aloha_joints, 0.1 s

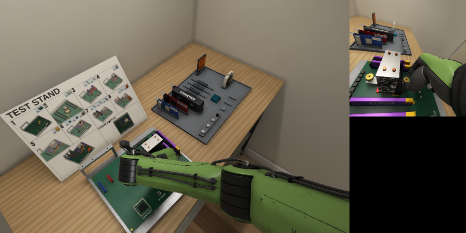R joints 8 35 58 -92 148, 313 -573 57, 11 -28 -96, -91 -41 2, 6, tips 15 32 125, 15 62 126, 6 44 74, -10 40 66. Torso joints 898. Base. Camera 273 -237 730, -1 -63 -78, -100 2 0
[0.144, 0.605, 1.006, -1.610, 2.585, 0.06, 0.015, 0.032, 0.125, 0.015, 0.062, 0.126, 0.006, 0.044, 0.074, -0.010, 0.040, 0.066, 0.898, 0.000, 0.000, 0.000]

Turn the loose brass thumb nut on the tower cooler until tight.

[0.144, 0.605, 1.006, -1.610, 2.585, 0.00, 0.016, 0.042, 0.122, 0.017, 0.052, 0.123, 0.006, 0.044, 0.071, -0.010, 0.040, 0.063, 0.898, 0.000, 0.000, 0.000]
